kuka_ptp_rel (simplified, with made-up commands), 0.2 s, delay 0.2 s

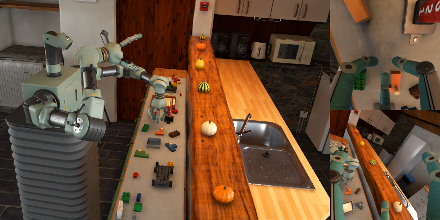R joints 97 35 -33 127 -125 80 -71, 406 -22 578, 52 85 -7, 85 -52 4, 142, tips 0 -82 147, 71 41 147, -71 41 147. L joints 79 61 -84 97 -129 105 38, 488 379 45, 0 0 -100, 83 56 0, 31, tips 0 24 147, 20 -12 147, -20 -12 146. Torso joints 442. Base. Camera 716 -1341 960, -10 89 -44, 99 14 6

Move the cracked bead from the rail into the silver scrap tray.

L: PTP_REL {A1 5.97, A2 -0.68, A3 -1.81, A4 -6.77, A5 -0.02, A6 4.87, A7 -8.51}
L: GRIP(39.1)
